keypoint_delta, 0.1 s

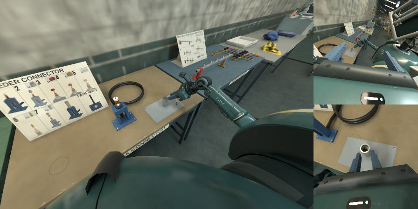R 88 435 481, -65 70 31, 44 1 90, 28. L -285 39 -39, 68 7 73, 73 -9 -67, 110. Base. Head -21 47. Camera 537, 0 73 69, 100 0 0

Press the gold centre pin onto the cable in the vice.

R526523508505501512510500509 L500500500 E500500
